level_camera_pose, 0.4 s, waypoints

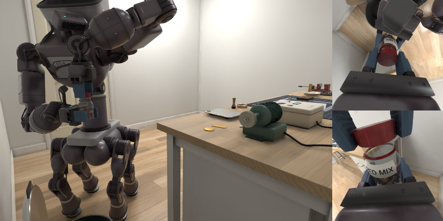R -295 183 749, 95 0 -32, -32 1 -95, 52. L -310 103 752, 0 100 0, 16 0 99, 44. Camera 1005, 0 22 98, 100 1 0
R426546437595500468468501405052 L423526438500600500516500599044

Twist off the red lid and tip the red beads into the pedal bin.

R426546437595500468468501405042 L422523438500600500516500599034
